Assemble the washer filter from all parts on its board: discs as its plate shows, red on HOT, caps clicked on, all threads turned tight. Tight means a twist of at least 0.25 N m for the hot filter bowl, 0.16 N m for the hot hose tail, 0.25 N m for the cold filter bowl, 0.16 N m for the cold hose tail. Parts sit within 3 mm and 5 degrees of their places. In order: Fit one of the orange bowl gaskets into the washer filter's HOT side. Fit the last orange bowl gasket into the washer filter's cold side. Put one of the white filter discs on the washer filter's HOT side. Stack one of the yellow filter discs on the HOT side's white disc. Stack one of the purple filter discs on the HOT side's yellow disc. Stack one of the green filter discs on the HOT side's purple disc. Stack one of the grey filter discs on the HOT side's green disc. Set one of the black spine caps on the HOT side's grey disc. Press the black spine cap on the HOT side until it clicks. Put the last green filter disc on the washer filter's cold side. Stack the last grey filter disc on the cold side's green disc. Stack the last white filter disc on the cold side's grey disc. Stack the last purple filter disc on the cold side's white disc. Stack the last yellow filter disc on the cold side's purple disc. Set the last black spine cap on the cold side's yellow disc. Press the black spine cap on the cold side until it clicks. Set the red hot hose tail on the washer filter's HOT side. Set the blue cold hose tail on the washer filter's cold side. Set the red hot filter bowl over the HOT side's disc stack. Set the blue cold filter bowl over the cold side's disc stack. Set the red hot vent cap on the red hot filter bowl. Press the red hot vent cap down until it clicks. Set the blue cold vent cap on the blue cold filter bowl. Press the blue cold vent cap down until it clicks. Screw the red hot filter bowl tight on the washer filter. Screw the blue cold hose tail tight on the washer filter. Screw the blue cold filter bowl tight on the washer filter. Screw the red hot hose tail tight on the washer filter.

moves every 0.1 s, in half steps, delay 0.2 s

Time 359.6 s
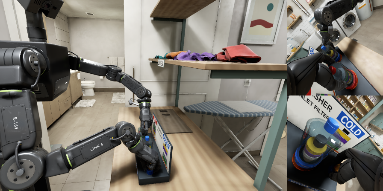C515 R505613365501600500600499494019t510524604i520553605m506558606r492536547l482535543e415580330 L499597414499600500487500599049t519491605i519428606m504429605r491464547l482465542e446530484

hold
R498496495499502502500t508512497i499496499m499491497 Lt492487498i501508500m501507499
Rt501501500i500499500m500499500 Lt499499500i500501500m500501500
R498494495499500502500t500499500i500501500m500501500 L497492501t500501500i500499500m500499500
R496486494500498500500t500499500i499502500m500501500 L496482499t499502500i500499500m500498500
R496478494500492500500t500498500i499502500m500502500 L496464499t499502500i500498500
R494470492500486500500t500498500i499502500m500502500 L496442499t499502500i500498500m500498500
R492462493499476502500t501492500i499507500m500507500r500500501l500499502 L495418502501496498500t497508500i500494500m501494500r500501502l500501501
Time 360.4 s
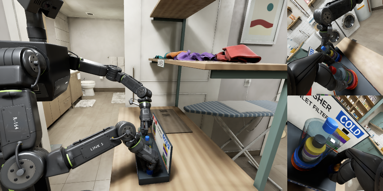C515 R505612365500600500600500494024t510522604i521557605m506560606r492536547l482535543e416579329 L499596413500600500488500599054t519493605i519426606m503427605r491464547l482465542e446529485

R492452493499468502500t502487500i499514499m499511499r500498505l500498505 L495394507501492498500t495508500i501496500r500502505l500502504e503434528
R490442499500462500500t502483500i499518500m499515499r500499504l500499504 L494384517500484500500t495505500i501498500r500501504l500501503e497422539
R491430507500458500500t502482500i500518500m499517499e529458440 L492388535499472502500m501499500r500502504l501501505e488418553
R491420520500458500500t501487500m500511500r500498503l500500501e544442433 L489420557499464502500r500500504
R491410537500456500500m500505500r500498503l500500501e561428432 L488474583500458500500t499499500l501501503
